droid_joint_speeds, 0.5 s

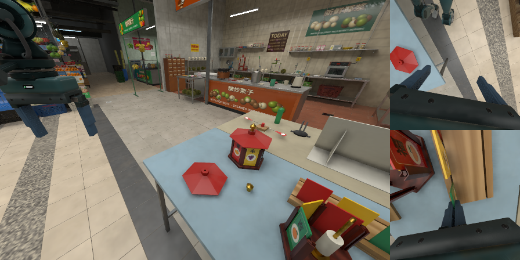R joints 26 121 -56 106 -67 59 -49, 251 -577 128, 1 0 -100, 61 -79 1, 3. L joints 134 55 -105 97 -62 109 -137, 409 292 373, -1 0 -100, 0 100 0, 110. Torso joints 372. Base. Camera 120 -5 527, 87 -4 -48, -5 -100 0

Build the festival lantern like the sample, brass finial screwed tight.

[0.09, 0.22, 0.27, -0.03, 0.22, 0.37, -0.07, 1.00, 0.00, 0.00, 0.00, 0.00, 0.00, 0.00, 0.00, 0.00, 0.000, 0.000, 0.000, 0.000]
